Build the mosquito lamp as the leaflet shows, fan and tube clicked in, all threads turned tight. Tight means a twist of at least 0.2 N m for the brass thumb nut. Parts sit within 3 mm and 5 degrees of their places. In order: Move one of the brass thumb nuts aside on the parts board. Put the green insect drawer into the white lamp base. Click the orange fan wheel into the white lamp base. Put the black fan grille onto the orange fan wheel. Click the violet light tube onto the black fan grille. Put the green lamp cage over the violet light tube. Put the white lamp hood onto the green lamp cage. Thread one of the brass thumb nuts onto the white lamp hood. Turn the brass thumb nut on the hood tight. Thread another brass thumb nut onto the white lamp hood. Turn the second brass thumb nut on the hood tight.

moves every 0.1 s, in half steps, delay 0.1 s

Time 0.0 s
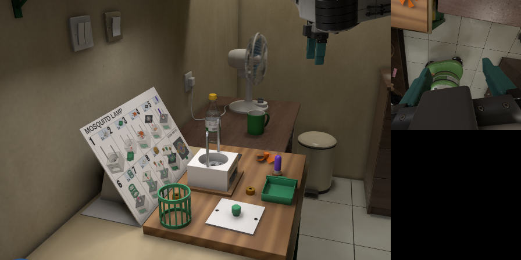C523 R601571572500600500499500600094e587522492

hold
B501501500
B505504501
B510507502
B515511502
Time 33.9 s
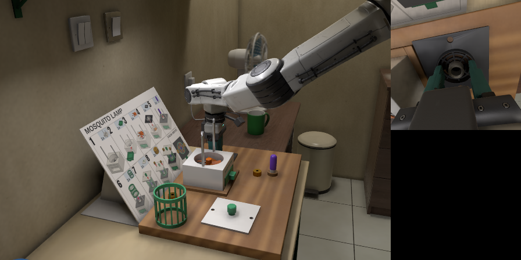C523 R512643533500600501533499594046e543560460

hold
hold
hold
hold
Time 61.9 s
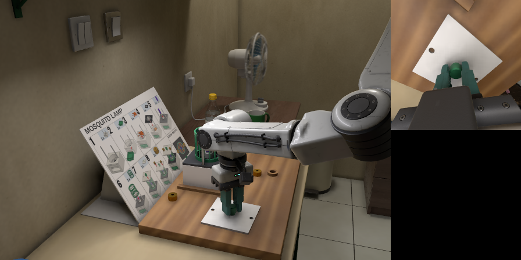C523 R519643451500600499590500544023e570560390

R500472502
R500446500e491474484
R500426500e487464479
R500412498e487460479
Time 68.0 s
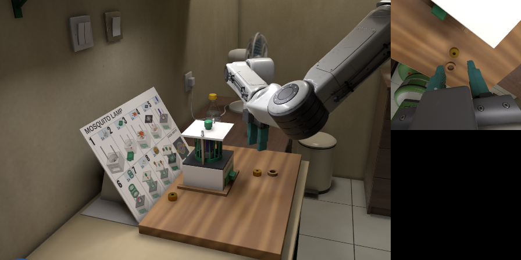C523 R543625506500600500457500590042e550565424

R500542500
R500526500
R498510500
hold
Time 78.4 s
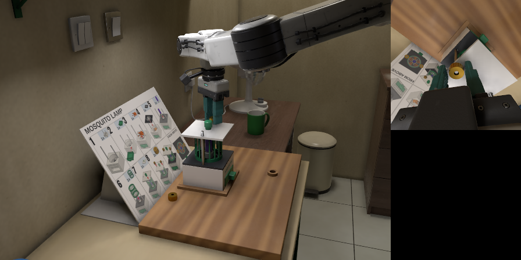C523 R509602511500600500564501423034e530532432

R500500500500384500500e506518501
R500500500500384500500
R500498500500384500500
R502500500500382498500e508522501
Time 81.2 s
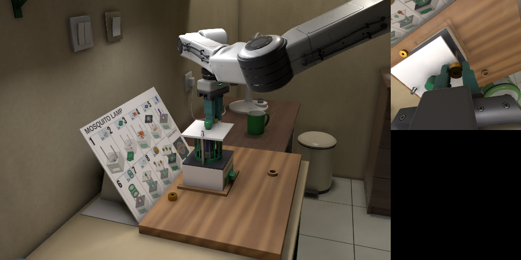C523 R510602511500600500572500570024e534542432

R500500502500620500500
R500500502500622500500e492474499
R500500502500622500500
R500500500500622500500
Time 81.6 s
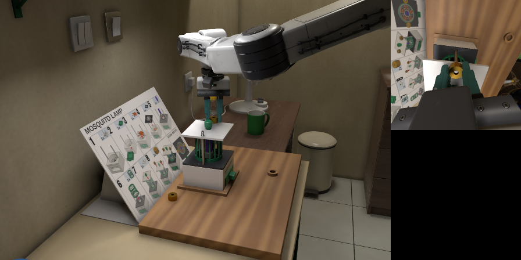C523 R510602511500600500599500487024e532536432

R500500500500622500500e492476501
R500500500500622500500
R500500500500620500500
R500500500500620500500e496484501
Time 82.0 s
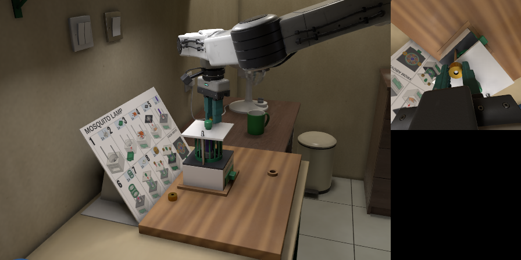C523 R510602511500600500542500409024e530531432

R500500500500622500500
R500500500500622500500e496482501
R500500500500622500500
R500500500500622500500e495484503
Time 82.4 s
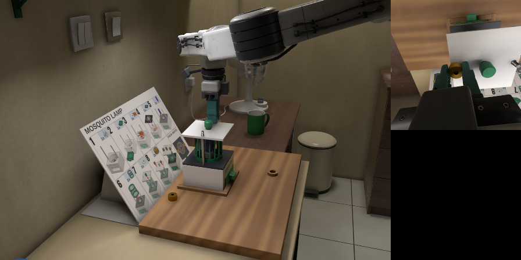C523 R510602511500600500465500406024e529528432

R500500500500612500510
R500500500500570500500
R500500500500526500500
hold
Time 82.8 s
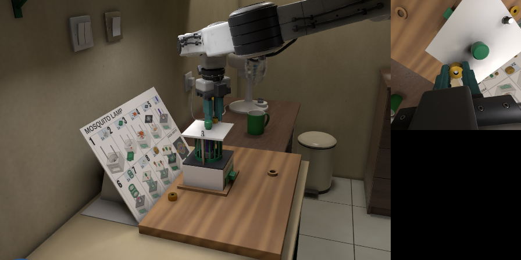C523 R510602511500600500416500446024e529526433

hold
hold
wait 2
R502500500500450500500e500500502
R502500500500402500500
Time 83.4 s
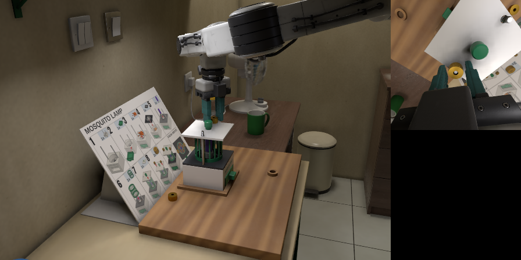C523 R509602511500600500418500443034e529526433

R500498500500382500500
R500498500500380500500e505516495
R500500498500378500500
R500500500500378500500e505514497
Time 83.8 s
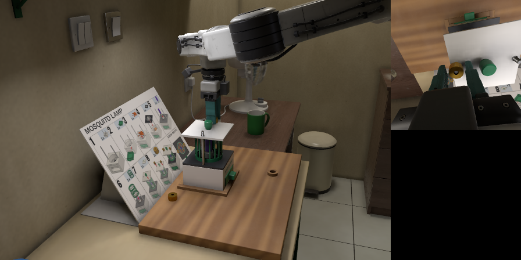C523 R510602511500600500479500402034e529528432

R500500500500378500500
R500498500500380500500e504514499
R500500500500380500500
R500498500500378500500e504516503
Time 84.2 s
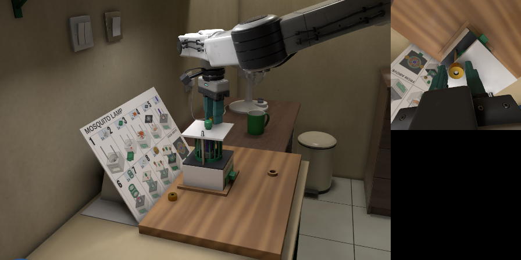C523 R510602511500600500563500423034e530532432

R502500500500378500500
R500500500500380500500
R500500500500380500500e508522501
R500500500500380500500
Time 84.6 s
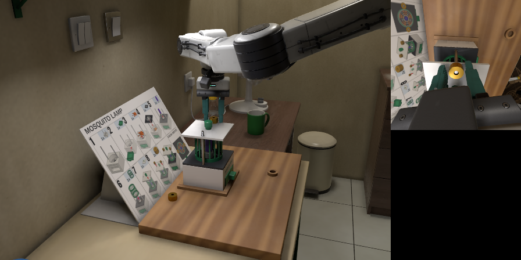C523 R509602511500600500599500513034e532538432

R500500500500378500500e508522503
R502500500500378498500
R502498500500380500500
R502498500498380500500e509524506
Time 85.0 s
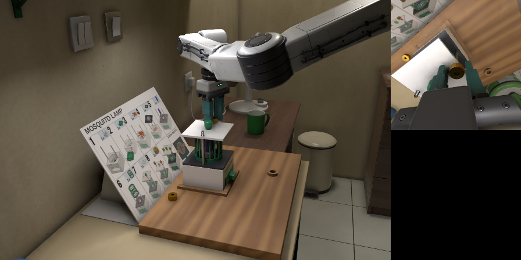C523 R509602511500600500561500579034e534542432

R500500500500380500500
R500500500500386500480
R502500500500428500500
R500500500500474500500
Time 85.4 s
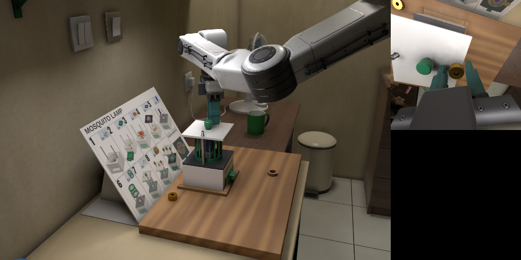C523 R510602511500600500478500598034e537548433

hold
hold
R500500500
R500500500500508500500e496490497
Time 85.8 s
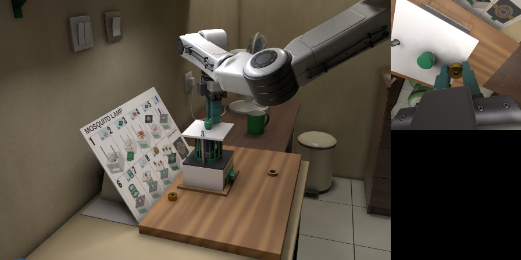C523 R510602511500600500467500594025e537549433

R500500500500550500500e491480496
R500500500500596500500
R500500500500618500500
R500500500500620500500e487468496
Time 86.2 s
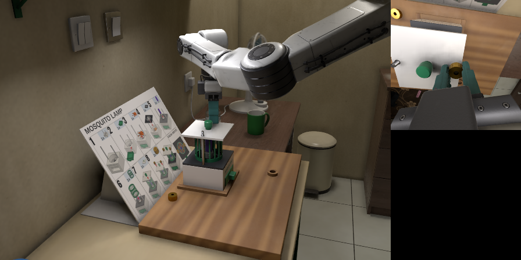C523 R510602511500600500525500597025e535545433

R500500500500620500500
R500500500500622500500
R500500500500622500500e490472498
R500500500500622500500
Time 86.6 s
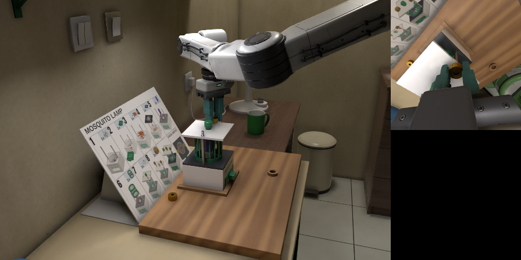C523 R510602511500600500591500541025e533539432

R500500500500622500500
R500500500500622500500e492476499
R500500500500620500500
R500500500500620500500
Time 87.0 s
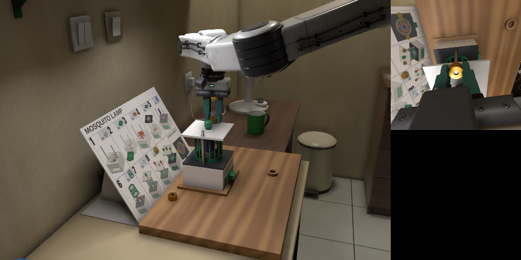C523 R510602511500600500593500464025e531535432

R500500500500622500500e494478501
R500500500500622500500
R500500500500622500500
R500500500500622500500e493480503
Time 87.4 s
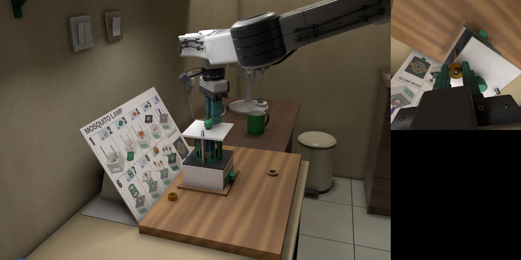C523 R510602511500600500530500405025e530531432

R500500500500620500500
R500500500500620500500
R500500500500622500500e498488502
R500500500500614500510
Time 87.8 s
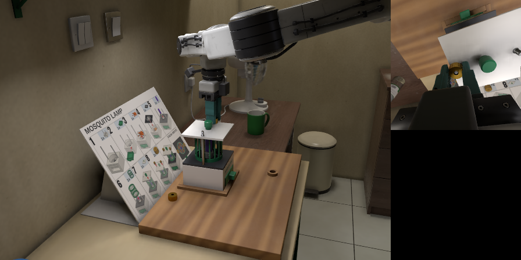C523 R510602511500600500445500417025e529527432

R500500500500572500509
R500500500500526500500
hold
R500500500500500500500
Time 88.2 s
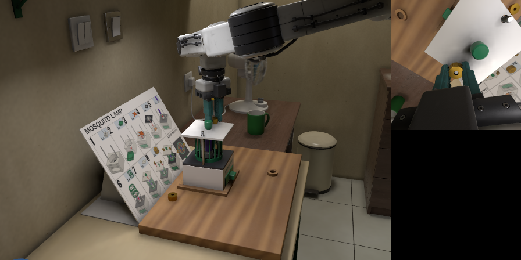C523 R510602511500600500415500448025e529526433

hold
hold
hold
R500498500500452500500e500500498
R500498500500404500500
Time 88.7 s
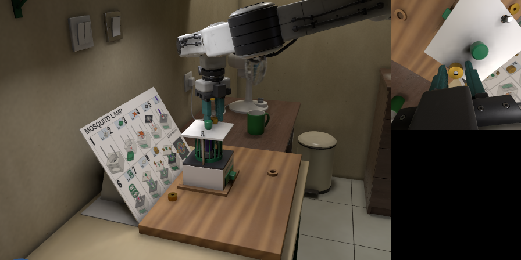C523 R509602511500600500417500444034e529526433

R500500500500384500500e502510498
R502500500500382500500
R500498500500382500500
R500500500500384500500e504516499
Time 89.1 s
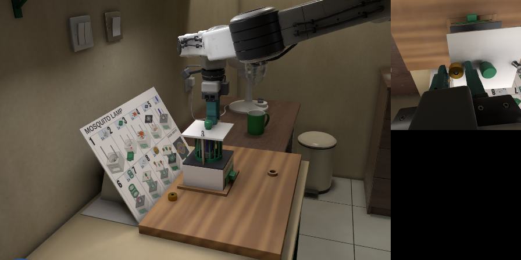C523 R510602511500600500487500401034e529528432

R500500500500384500500
R500498500500382500500e505514497
R500500498500382500500
R500500500500382500500e504516501
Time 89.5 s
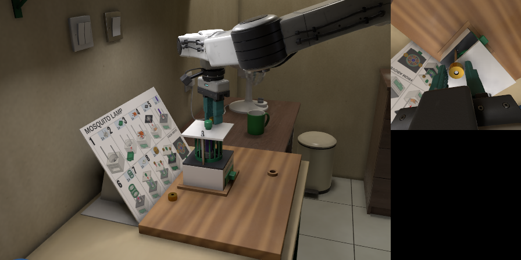C523 R509602511500600501567501426034e530532432

R502500500500382500500
R502500500498384500500
R500498500500384500500e506518503
R500500500500382500500
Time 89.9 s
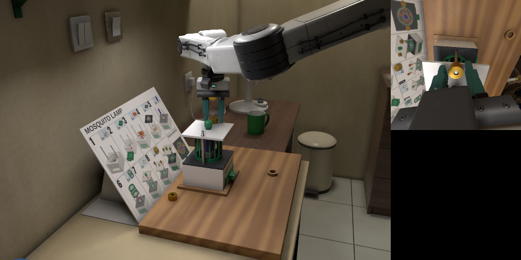C523 R510602511500600500599500514034e532537432

R500498500500382500500
R500500500500384500500e508522503
R500500500500384500500
R502500500500382500500
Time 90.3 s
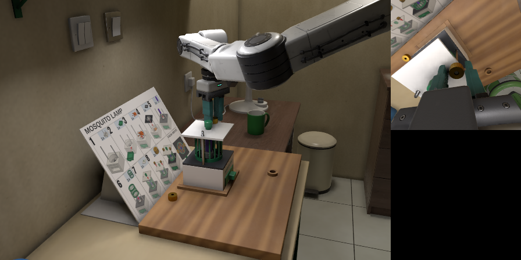C523 R509602511500600500562500579034e533541432

R502500500500382500500e511526504
R502498500500384500500
R500498500500384500500
R500500500500382500500e513528506
